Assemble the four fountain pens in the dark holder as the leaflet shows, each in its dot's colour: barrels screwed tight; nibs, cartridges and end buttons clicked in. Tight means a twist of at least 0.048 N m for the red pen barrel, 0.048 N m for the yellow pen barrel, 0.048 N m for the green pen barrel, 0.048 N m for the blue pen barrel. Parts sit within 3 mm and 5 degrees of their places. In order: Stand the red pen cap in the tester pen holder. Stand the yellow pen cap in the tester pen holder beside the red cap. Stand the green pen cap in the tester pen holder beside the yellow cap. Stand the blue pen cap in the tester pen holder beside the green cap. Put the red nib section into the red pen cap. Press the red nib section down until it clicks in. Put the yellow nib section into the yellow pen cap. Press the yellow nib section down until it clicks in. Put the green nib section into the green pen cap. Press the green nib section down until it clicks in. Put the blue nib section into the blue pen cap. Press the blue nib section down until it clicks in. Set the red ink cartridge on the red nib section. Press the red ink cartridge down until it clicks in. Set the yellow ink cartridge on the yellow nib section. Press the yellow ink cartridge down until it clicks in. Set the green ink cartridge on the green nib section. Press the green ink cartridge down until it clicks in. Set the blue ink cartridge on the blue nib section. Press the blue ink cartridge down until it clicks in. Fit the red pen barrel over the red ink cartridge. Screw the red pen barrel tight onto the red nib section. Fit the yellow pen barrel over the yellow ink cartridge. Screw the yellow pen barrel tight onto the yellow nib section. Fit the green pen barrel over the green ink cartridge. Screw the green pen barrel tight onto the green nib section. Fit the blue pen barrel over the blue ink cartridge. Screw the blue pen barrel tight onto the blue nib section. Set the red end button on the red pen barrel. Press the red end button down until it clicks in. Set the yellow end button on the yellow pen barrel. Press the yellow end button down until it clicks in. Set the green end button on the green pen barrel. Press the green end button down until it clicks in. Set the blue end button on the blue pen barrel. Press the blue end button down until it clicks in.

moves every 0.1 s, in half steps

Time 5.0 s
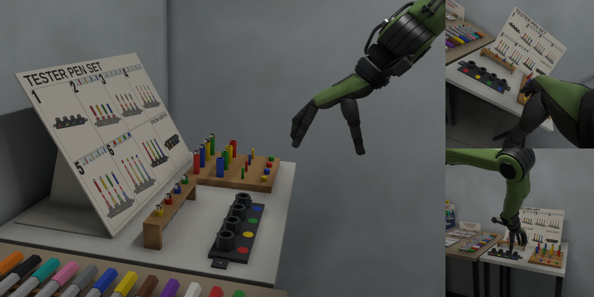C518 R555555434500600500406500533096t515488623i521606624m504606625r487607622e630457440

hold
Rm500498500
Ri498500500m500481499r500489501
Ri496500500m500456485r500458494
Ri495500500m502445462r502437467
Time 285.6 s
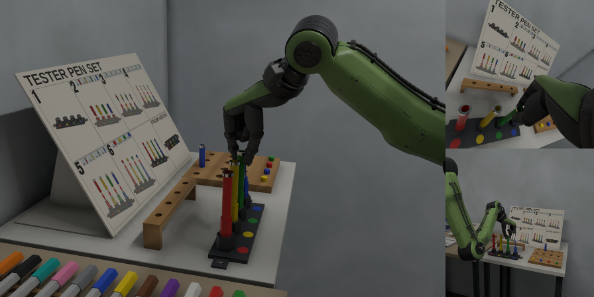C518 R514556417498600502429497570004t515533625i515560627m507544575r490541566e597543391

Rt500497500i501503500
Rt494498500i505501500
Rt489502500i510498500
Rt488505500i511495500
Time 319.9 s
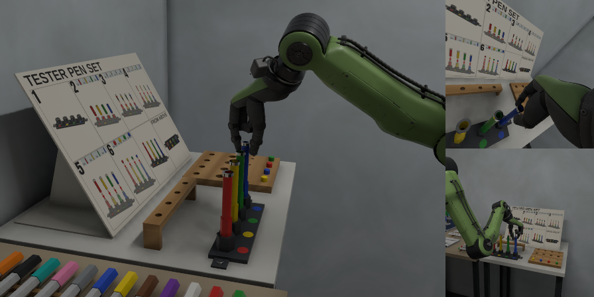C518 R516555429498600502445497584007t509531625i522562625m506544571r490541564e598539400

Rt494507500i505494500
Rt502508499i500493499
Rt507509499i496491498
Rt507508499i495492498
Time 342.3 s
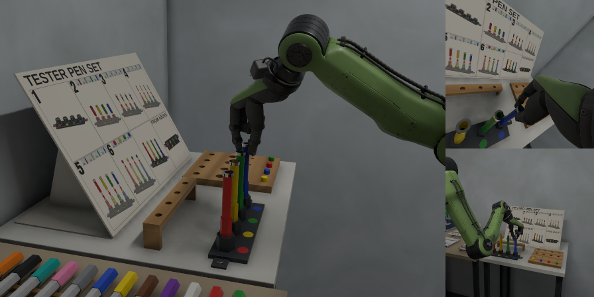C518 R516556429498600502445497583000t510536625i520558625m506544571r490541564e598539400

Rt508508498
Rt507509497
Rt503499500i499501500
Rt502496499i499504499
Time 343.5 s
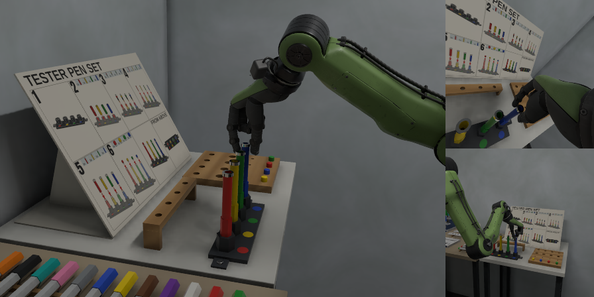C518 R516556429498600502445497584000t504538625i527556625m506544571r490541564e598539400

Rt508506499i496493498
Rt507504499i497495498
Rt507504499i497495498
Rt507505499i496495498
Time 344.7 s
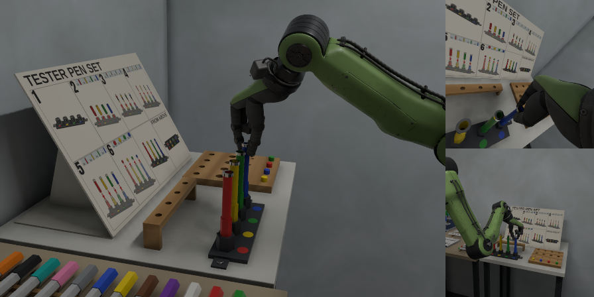C518 R516556429498600502445497583004t514533625i515561625m506544572r490541564e598539400

Rt500497500i501504500
Rt494499500i506502500
Rt489502500i510498500
Rt489505500i511495500
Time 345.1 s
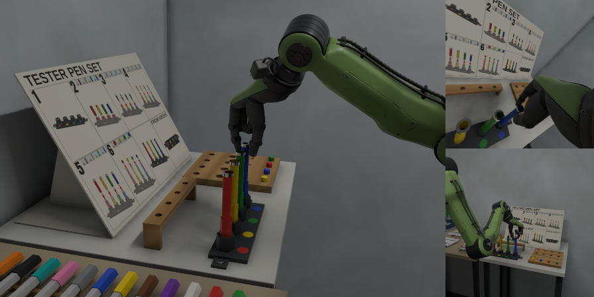C518 R516556429498600502445497584007t510531625i521563625m506544571r490541564e598539400

Rt493507500i506494500
Rt500508499i500493499
Rt506509499i496491498
Rt507508499i495491498
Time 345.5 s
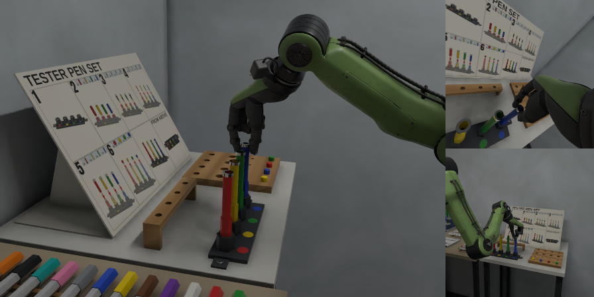C518 R516556429498600502445497584000t505539624i526555625m506544571r490541564e598539400

Rt507504500i496495499
Rt507504499
Rt508504499i497495498
Rt508505498i497495497
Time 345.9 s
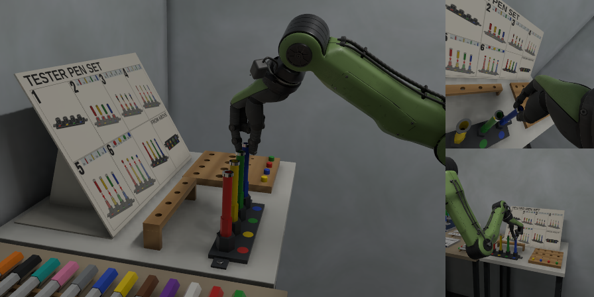C518 R516556429498600502445497583000t507538625i523556626m506544571r490541564e598539400

Rt509506498i496495497
Rt510506498i496495497
Ri496494498
Rt511507498
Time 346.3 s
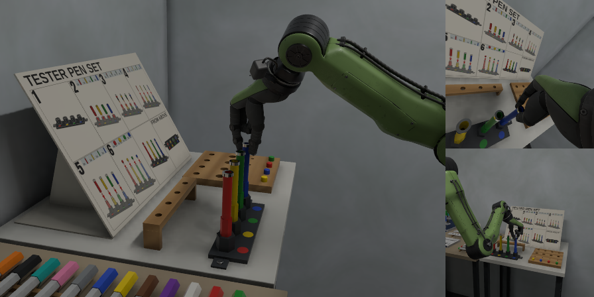C518 R516556429498600502445497583000t508536624i518558625m506544571r490541564e598539400

hold
Rt508498500i498503500
Rt508495500i499506500
Rt504495500
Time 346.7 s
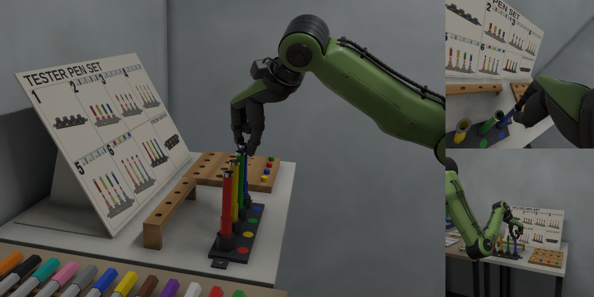C518 R516556429498600502445497583003t515534624i516560625m506544572r490541564e598539400

Rt497497500i504504500
R500500500t490501500i508499500
Rt488505500i511496500
Rt491506500i508494500
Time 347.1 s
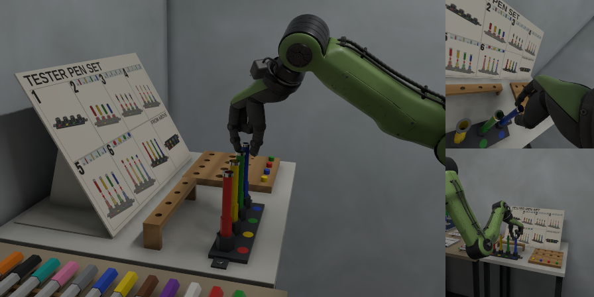C518 R516556429498600502445497584006t507532624i524562625m506544571r490541564e598539400

Rt498507500i503494499
Rt504508500i498492499
Rt507509499i495491498
Rt507505500i496494499
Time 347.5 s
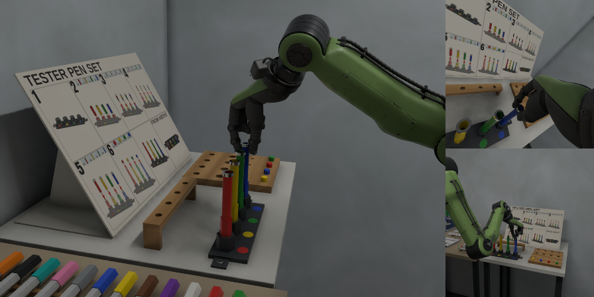C518 R516556429498600502445497584000t506540624i526555625m506544571r490541564e598539400

hold
Rt507504499i497495498
Rt507505498i496495497
Rt508505498i496495497
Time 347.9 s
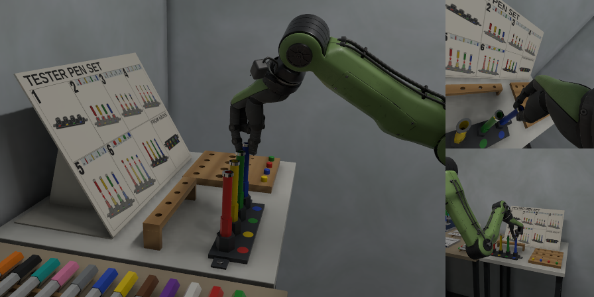C518 R516556429498600502445497583000t507538625i523556625m506544571r490541564e598539400

Rt509506498i496495498
Rt510506498i496495498
Rt511507498
hold
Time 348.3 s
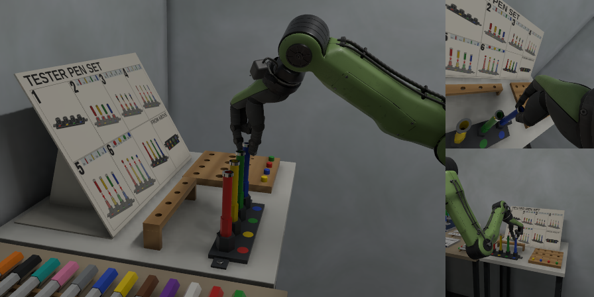C518 R516556429498600502445497583000t509536624i518558625m506544571r490541564e598539400

Rt508507498
Rt507502499i499499499
Rt507497500i498505500
Rt507495500i498506500
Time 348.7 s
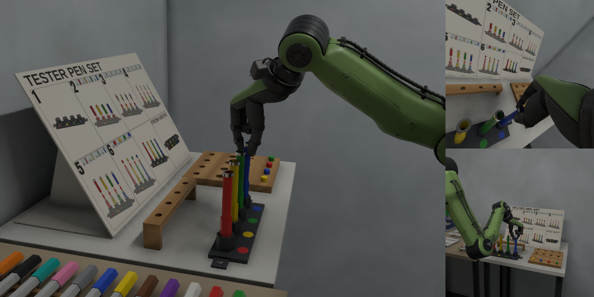C518 R516556429498600502445497583002t514534624i516559625m506544571r490541564e598539400

hold
Rt500497500
Ri500501500
hold
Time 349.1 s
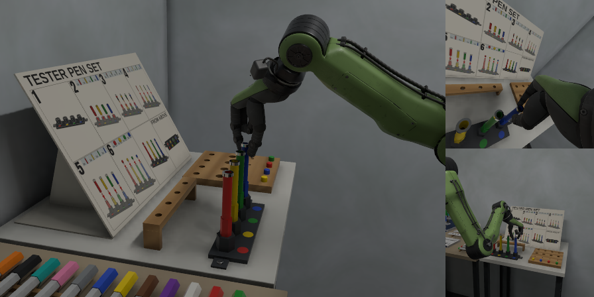C518 R516556429498600502445497584009t515530624i515564625m506544573r490541565e598539400

hold
Rt499500500m500500502r500500501
Rr500500502
R500498500t499498500i499502500
R500480500500504500500m500500501
R500462500500506500500
R501456504500508500500i500501500
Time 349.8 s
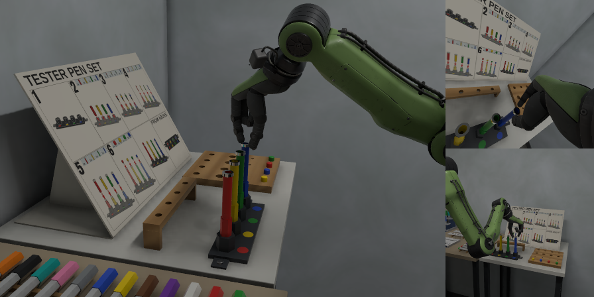C518 R516551429498600502447497585012t515528624i515565625m506544574r490541566e597539401

R504466513500512500500
R510478531500520500500
R518492549500530500500
R521500560500534500500
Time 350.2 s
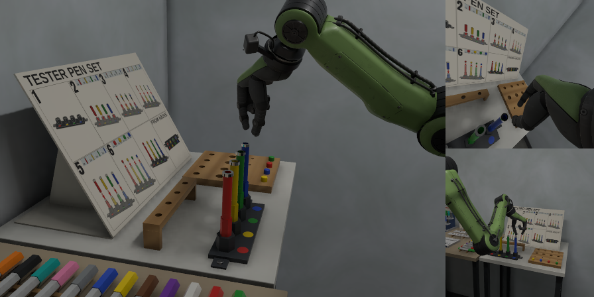C518 R519547436498600502462497592012t515528624i515566625m506544574r490541566e595536406

R522504564501536499500
R522506564501536499500
R523508563501536499500
R523508563501536499500
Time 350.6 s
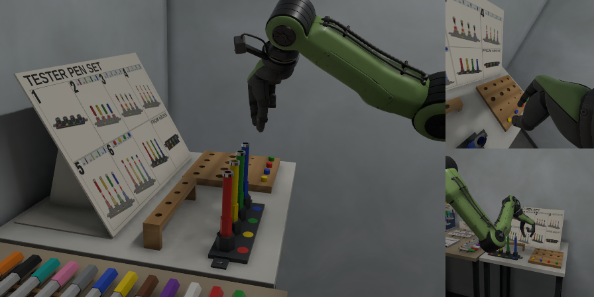C518 R523549449499600503486497599012t515528624i515566625m506544574r490541566e595531413

R523508563501536499500
R523512566501536499500
R523516569503536500500
R526524572503534500500
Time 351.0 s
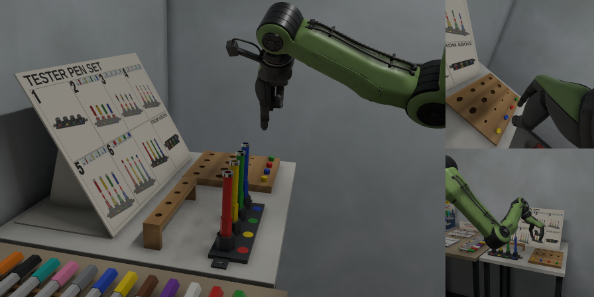C518 R528552463500600503512497599012t515528624i515566625m506544574r490541566e594527418

R528536577501532499500
R527556573501522499500
R523572566
R518584546503494500500
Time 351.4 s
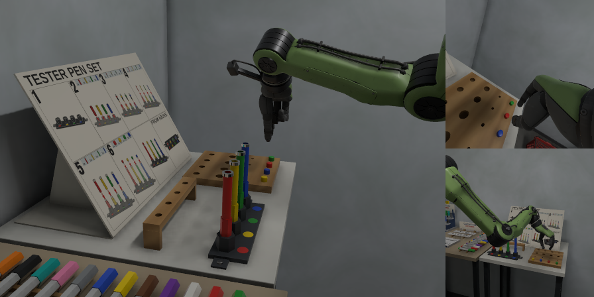C518 R533564477501600503525497597012t515528624i515566625m506544574r490541566e594525420

R512586527503482500500
R507574510500476500500
R503554503501478499500
R501538499501484501500
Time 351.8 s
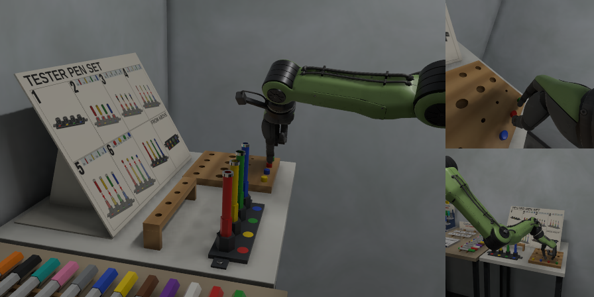C518 R534578480501600504510496599012t515528624i515566625m506544574r490541566e597527418

R501528499501488501500
R500514497
R499504499
hold
hold
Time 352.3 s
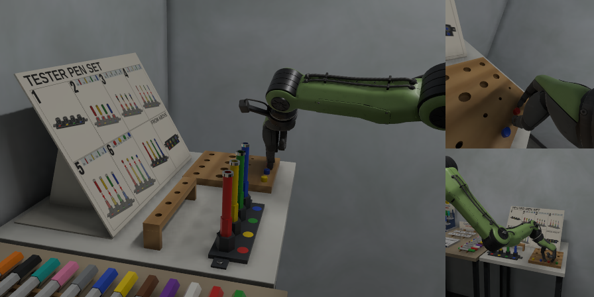C518 R534580479500600504507496600012t515528624i515566625m506544574r490541566e598528417

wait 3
Rt500504500i500496500
hold
R499500501t500504500i500496500
Rt500503500i500496500
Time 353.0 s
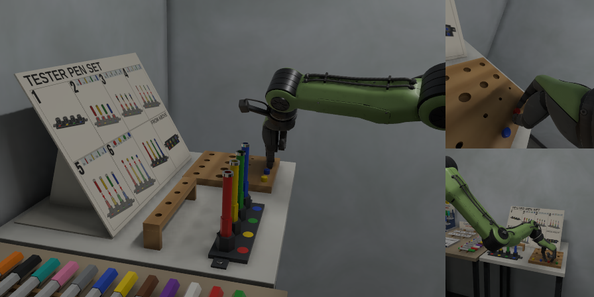C518 R534580480500600504507496600006t515532624i515562625m506544574r490541566e598528417

Rt500503500i500496500
Rt500503500i500496500
Rt500499500i500499500
Rt501504499i501496499m500499499r500500499
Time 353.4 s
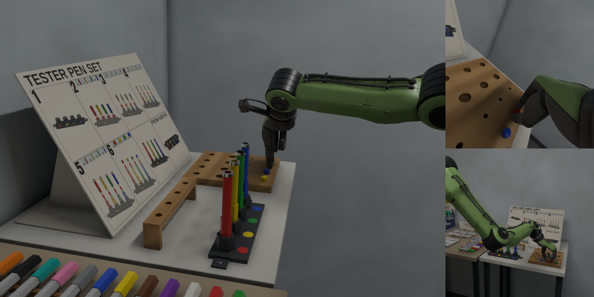C518 R534580480500600504507496600004t515533624i516560626m506544574r490541566e598528417

Rt501506498i501494498m500500497r500500497
hold
Rt500507498i501493498m500500497r500500497
Rm500500497r500500497
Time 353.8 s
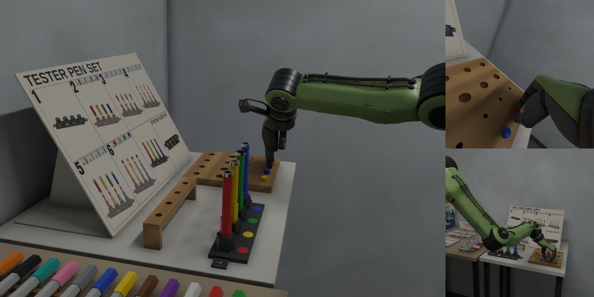C518 R534581480500600504507496600002t515534624i516558625m506544571r490541563e598528417

R499498499m500500497
R499488499500504500500m500500497r500500497
R499476499500508500500
R499464499500512500500m500500497r500501497
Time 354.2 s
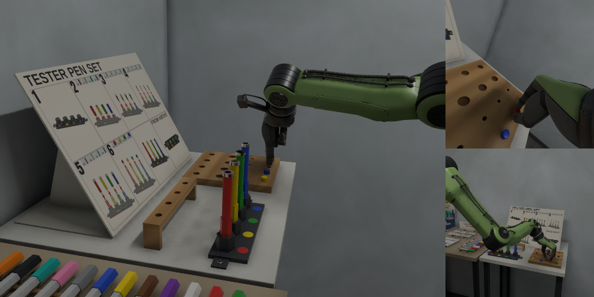C518 R534577479500600504510496599002t515534624i516558625m506544567r490541559e598527418

R499452496500516500500
R496432490500522500500
R495414480499522499500
R489408461
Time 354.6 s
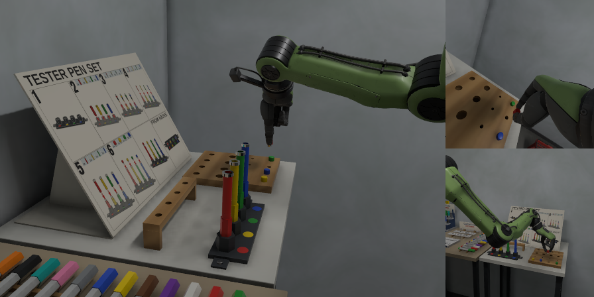C518 R533563476501600504524496597002t515534624i516558625m507544565r490542557e595525420

R484414444500500500500
R480432429500484500500
R479450421499472499500
R479470421499466499500
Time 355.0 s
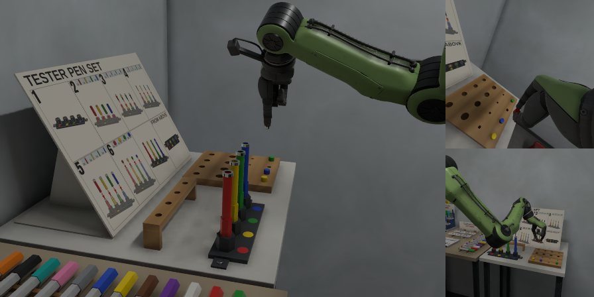C518 R529550462501600504511496599002t515534624i516558625m507544565r490542557e595526420

R477482428500464500500
R478490433500464500500t502507498m500500499r500501500
R480492434499464499500
R480494434499464499500
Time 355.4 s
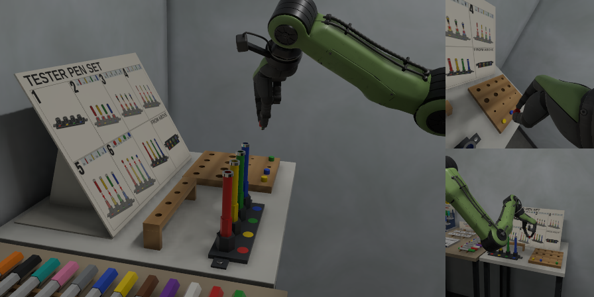C518 R525547448500600504486496599002t516534624i516558625m507544565r490543557e596530415

R480494434500464500500
R480494434499464501500
R478494433500464500500
R478494433500464500500
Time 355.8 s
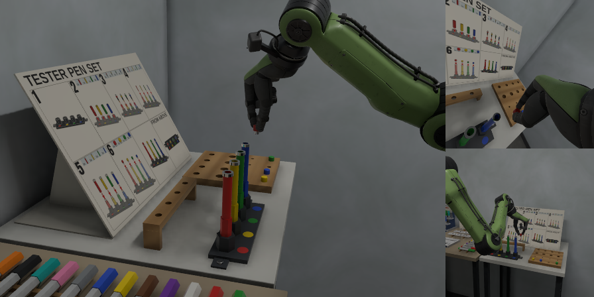C518 R521546435499600504461496592002t516534624i516558625m507544565r490543557e597534409

R478494433500464500500
R478494433500464500500
R478494430500464500500
R478492430500464500500
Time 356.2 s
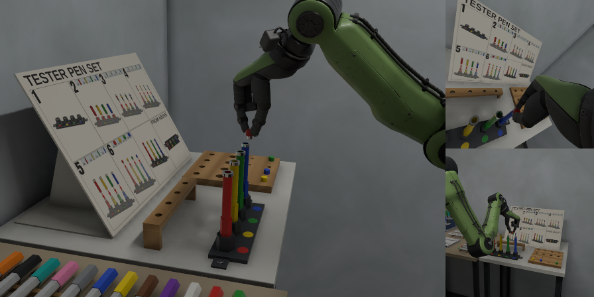C518 R517545422498600503438496579002t516534624i516558625m507544565r490543557e594539400

R480492429500464500500
R477492428500464500500
R477494428500464500500
R477494428500464500500
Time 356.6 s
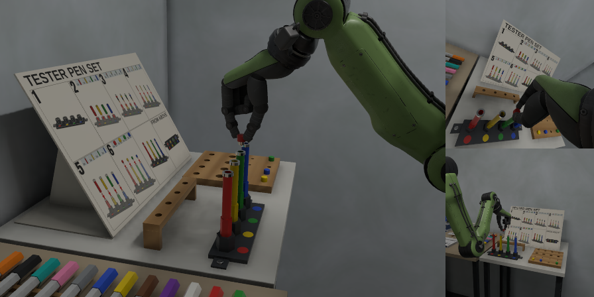C518 R513543408497600503420496560002t516534624i516558625m507544565r490543557e589543388

R478498427500464500500
R480500429500466500500
R482506437500468500500
R486514456500478500500
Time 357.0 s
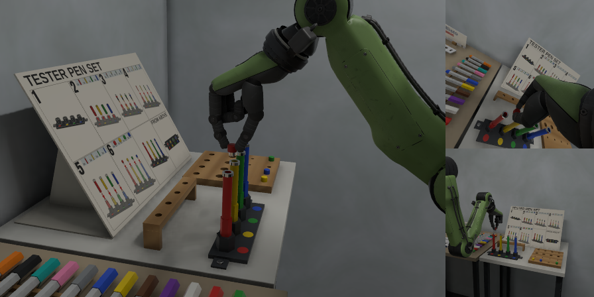C518 R509543394496600502408496539002t516534624i516558625m507544565r490543557e585546374

R494522476499488499500
R497516491
hold
R499500499
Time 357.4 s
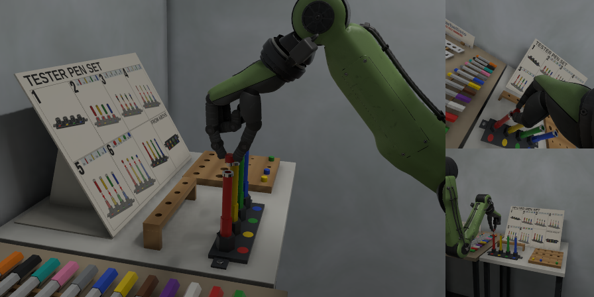C518 R508546393497600502407496537002t516534624i516558625m507544565r490543557e585547370

hold
hold
hold
Rt500506499
hold
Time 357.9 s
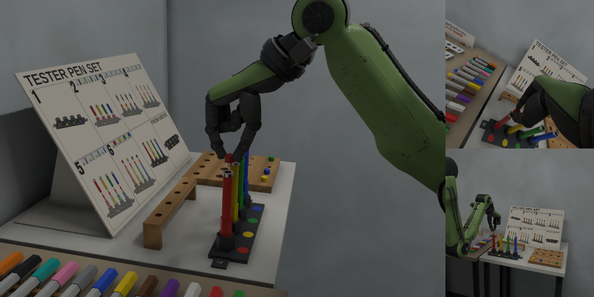C518 R508546392497600501407496537002t516534624i516558625m507544565r490543557e585547369

hold
hold
hold
hold
R499504499
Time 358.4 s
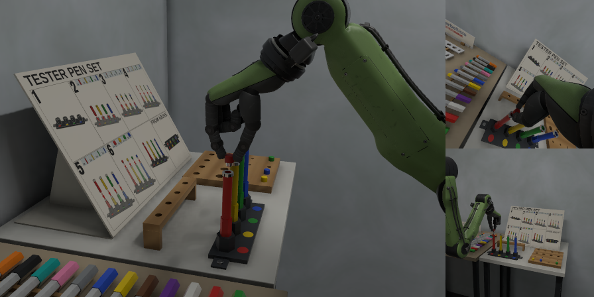C518 R508546392497600501407496537002t515534624i516558625m507544565r490543557e585547369

R497506500
R497512500
R500518500
R501518499
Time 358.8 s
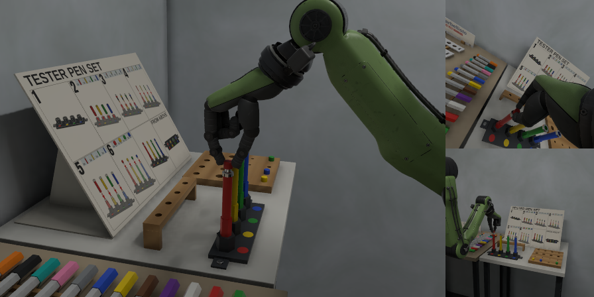C518 R508549392497600501407497537002t515534624i516558625m507544565r490543557e587547369

R500512500
R500506500
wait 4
R499502499
hold
hold
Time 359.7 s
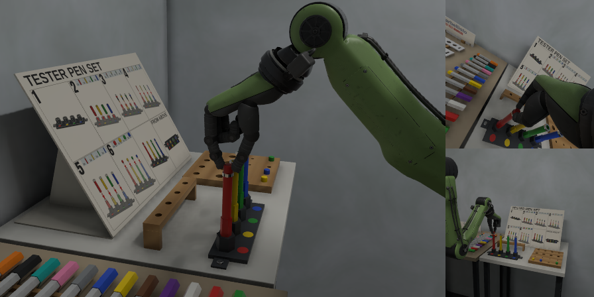C518 R508550392497600501407496537002t515534624i516558625m507544565r490543557e588547368

R500502500500500500500
hold
Rt501505499i501495499
R500500500t500502500i500498500
Rt500499500i500501500
Rt500498500i500502500
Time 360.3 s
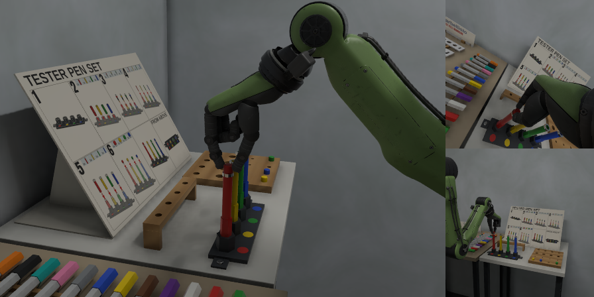C518 R508550392497600501407496537004t515533625i516559626m507544564r490543557e588547368

Rt500496500i500503500
Rt500496500i499504500
Rm500500502r500499502
Rt500499500m500499505r500498505
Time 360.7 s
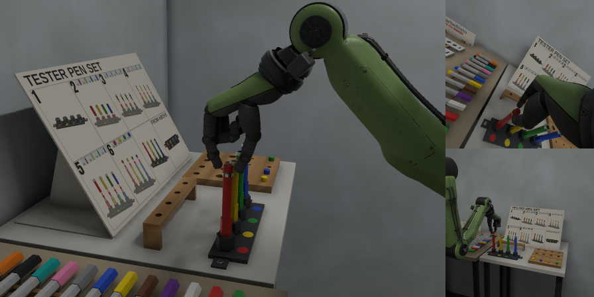C518 R508550392497600501407496537010t515529625i515563626m507544566r490542559e588547368

Rm500500504r500498506
Rm500500502r500499505
Rm500500502r500500503
R499498499r500500502
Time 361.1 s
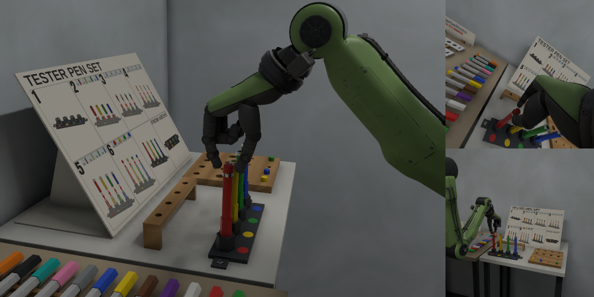C518 R508550392497600501407496537010t515529625i515564626m507543569r490541565e588547368

R501496499501500501500m500500502
R504488499504500507500m500500502
R510484496505500514500m500500502r500500501
R520486492508498520500m499500502
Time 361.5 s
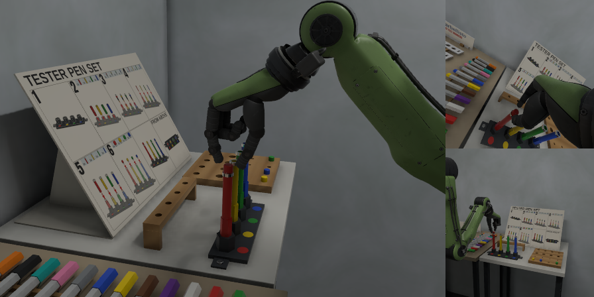C518 R509548392490599504407489536010t515529625i515564626m507543572r490540566e590547368

R529494490509498524500m499500502
R527504491509498522500m500500502
R519510494507500516500
R509512497503500509500
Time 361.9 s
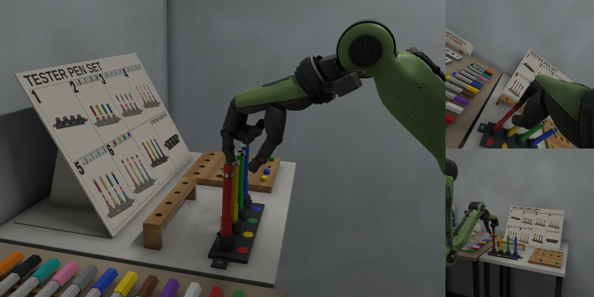C518 R513548391477597509409475534010t515529625i515564626m507543574r490540566e605547363

R501512499
R500512500
R501516499
R503522500
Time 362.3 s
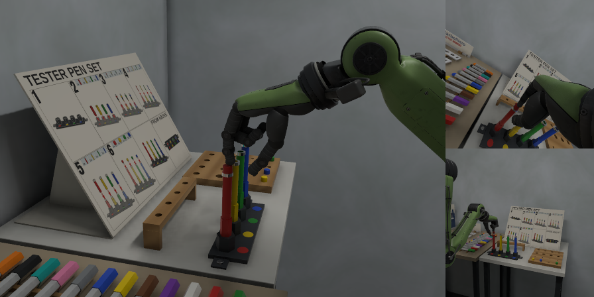C518 R513549390474596509410473534010t515529625i515565626m507543574r490540566e608547362

R501528501i500499499
R501534501
R501538501
R501538501i501495500
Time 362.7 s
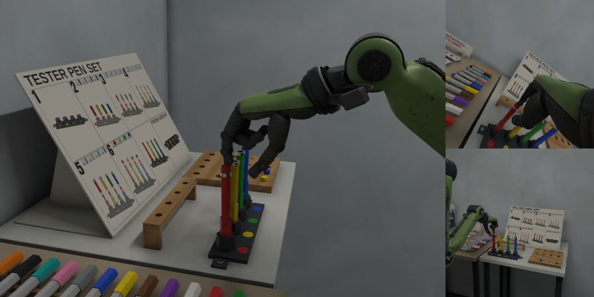C518 R513550390472595510411470534013t515529625i514569625m507543574r490540566e610546362

hold
Ri501491499
Ri501488499
Ri502487498
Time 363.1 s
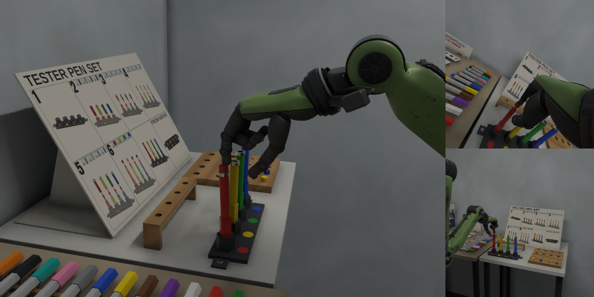C518 R513550390471595510411469534013t515529625i514571626m507543574r490540566e611546361

Ri502485498
Ri502484497
Ri502483497
R503532503t500499500i503484497
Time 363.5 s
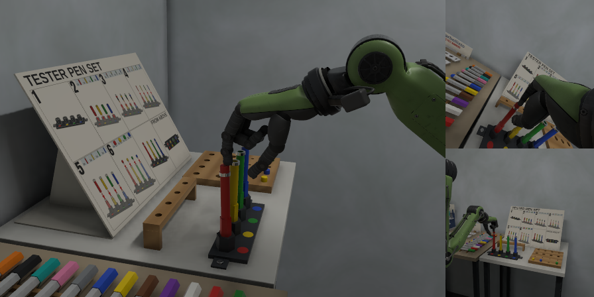C518 R513550390471595511411469534012t515529625i514568626m507543574r490540566e611546361

R503514503i502485496
R500494506
R498480510496502487500i502490497
R502470517497506491500i501496499
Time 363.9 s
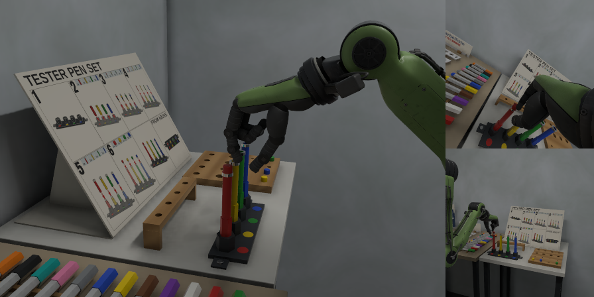C518 R513547391477597509410475535006t515528625i517554622m507543574r490540566e607547364

R510472537497514494500i499508502
R515482560497524494500i498511503
R517490580497530494500
R518494587497534494500
